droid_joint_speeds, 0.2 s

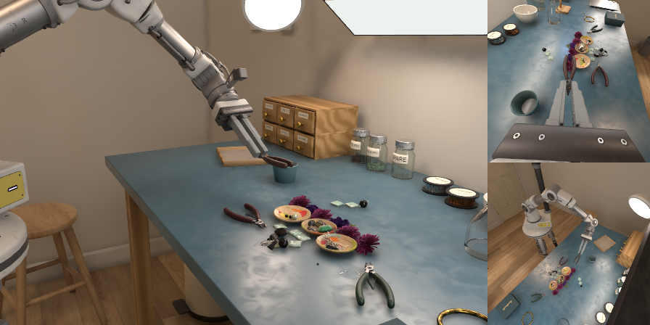R joints -53 55 10 75 -66 75 -53, 492 397 92, 66 -47 -59, -58 -81 0, 10. Torso joints 185. Camera 746 -500 329, -29 92 -27, 95 30 -1

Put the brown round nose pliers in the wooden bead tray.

[-0.30, 0.03, 0.09, -0.03, -0.16, -0.09, -0.09, 1.00, 0.000]
